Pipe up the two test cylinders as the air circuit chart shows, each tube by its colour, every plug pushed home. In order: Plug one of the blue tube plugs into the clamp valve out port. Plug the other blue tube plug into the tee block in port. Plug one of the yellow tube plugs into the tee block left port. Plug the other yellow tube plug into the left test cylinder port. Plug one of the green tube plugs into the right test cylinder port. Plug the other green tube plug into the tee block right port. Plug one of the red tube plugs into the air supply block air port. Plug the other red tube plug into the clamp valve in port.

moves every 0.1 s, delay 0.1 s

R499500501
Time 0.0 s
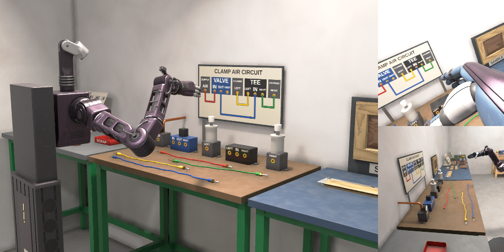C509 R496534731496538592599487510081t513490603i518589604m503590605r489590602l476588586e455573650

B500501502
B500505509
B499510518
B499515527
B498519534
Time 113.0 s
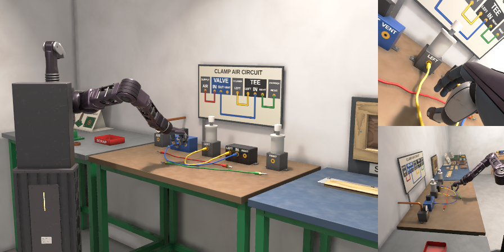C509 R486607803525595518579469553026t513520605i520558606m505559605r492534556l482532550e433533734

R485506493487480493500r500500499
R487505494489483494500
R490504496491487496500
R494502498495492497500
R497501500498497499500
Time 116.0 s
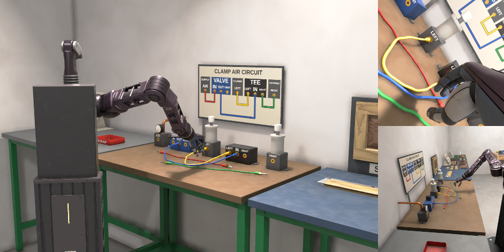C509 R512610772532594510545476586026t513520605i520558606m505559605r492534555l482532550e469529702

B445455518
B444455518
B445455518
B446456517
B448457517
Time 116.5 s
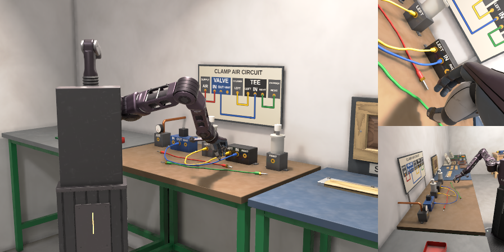C509 R537610755531594512539476589026t513520605i520558606m505559605r492534555l482532550e499529682

B451460516
B453462515
B456465514
B460468513
B464472511
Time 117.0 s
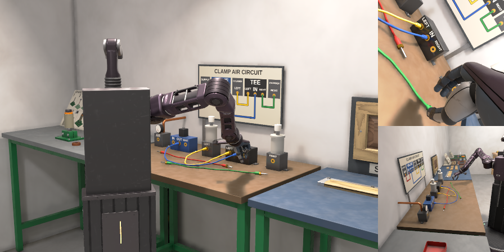C509 R560610741530594514534476591026t513520605i520558606m505559605r492534555l482532550e527529666

B469476510
B474479508
B479483507
B485488505
B491493503
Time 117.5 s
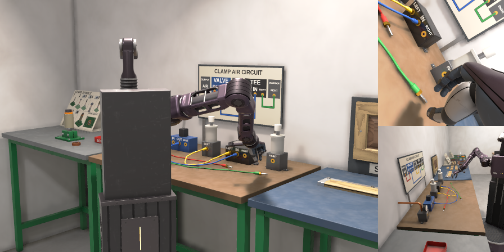C509 R574610733529594515530476592026t513520605i520558606m505559605r492534555l482532550e544529657

B496497501
hold
hold
hold
hold
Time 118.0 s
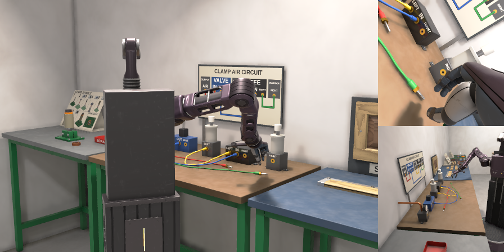C509 R576610732530594515530476592026t513520605i520558606m505559605r492534555l482532550e546529655

R499505508498500504500
R497511517495499508500
R497517526493499511500
R497521530492499513500
R496524529492499513500
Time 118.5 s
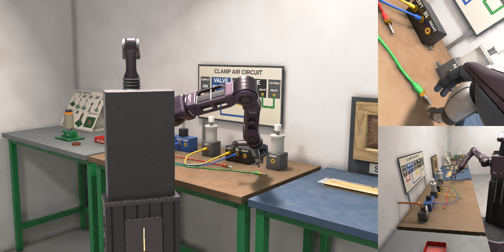C509 R576615738519598509531485594026t513520605i520558606m505559605r492534555l482532550e551527667

R496524524493499511500
R497521515496500507500
R498517506
R498510502500500501500
hold
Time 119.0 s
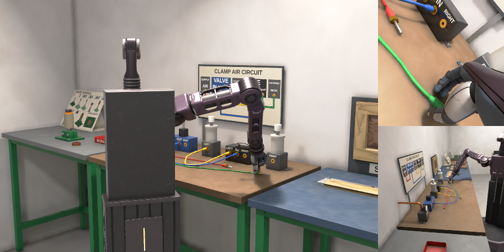C509 R574627748502600499532500595026t513520605i520558606m505559605r492534555l482532550e556531686

Ri500501500
hold
Rt500505500i500494500m500495500
R498501500
Rt500506500i500494500m500494500
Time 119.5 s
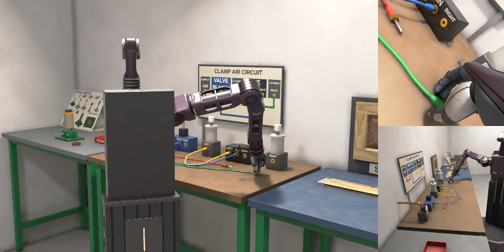C509 R574627748502600500532500595023t512521605i520557606m505556606r492534555l482532550e556531686

R498501500t500505500i500493500m500494500
Rt500505500i500493500m500494500
Rt500505499i500492499m500494499
R498502499t500501499i500491499m500499499
Rt500503499i500495499m500498499
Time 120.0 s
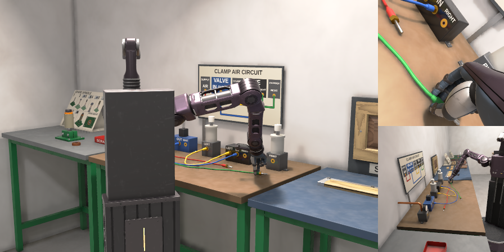C509 R574627748502600500532500595010t513527605i520549606m505550606r492534555l482532550e556531686

Rt501512497i498494498m500494498r500500499
Rt502521493i497491496m499490496r500500497l500500498
Rt503526489i497488494m499488494l501500498
Ri497487494m499488494l501500498
R499499499r500500498l501501498
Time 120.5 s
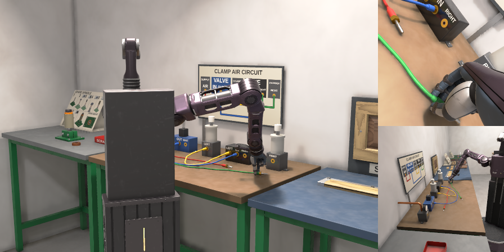C509 R574627748502600500532500595007t512528604i520547606m505549605r492534553l482532548e556531686

R498490500501500497500r500500498
R498481500503500494500r500500498l500500498
R497476499507500488500
R496477499511498484500r500500498l500500498
R498480499509492484500
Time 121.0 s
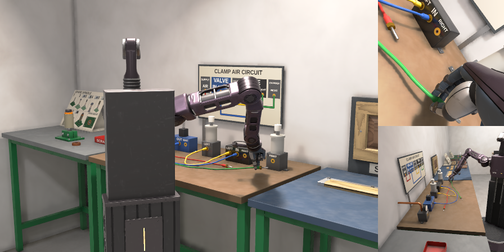C509 R574620748515599507530489595007t512528604i520547606m505549605r492534550l482533545e555529680

R501484500503487487500
R503490503496482493500r500501498l500501499
R504495504491479498500
R504499504488478501500
R504499504487478502500
